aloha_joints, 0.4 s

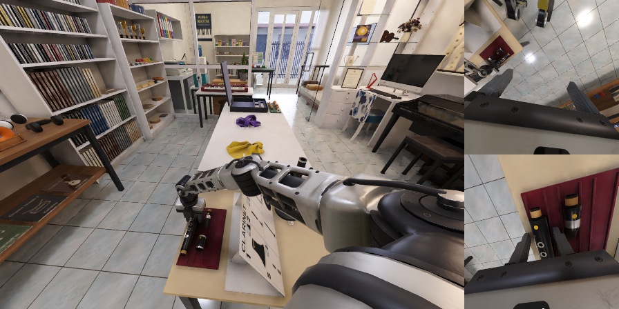R joints 65 13 -106 40 -89 58 72, 536 -164 28, 0 0 -100, -67 -74 0, 46. L joints 128 46 -90 111 125 -105 70, 335 170 529, 0 0 -100, 0 100 0, 110. Torso joints 384. Base. Camera 110 -53 655, 66 -50 -57, -60 -80 0
[2.230, 0.804, -1.573, 1.941, 2.183, -1.830, 1.218, 1.00, 1.143, 0.227, -1.858, 0.696, -1.559, 1.005, 1.264, 0.41, 0.384, 0.000, 0.000, 0.000]

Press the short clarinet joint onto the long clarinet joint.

[2.230, 0.805, -1.573, 1.940, 2.183, -1.830, 1.218, 1.00, 1.143, 0.226, -1.858, 0.695, -1.559, 1.006, 1.263, 0.00, 0.384, 0.000, 0.000, 0.000]
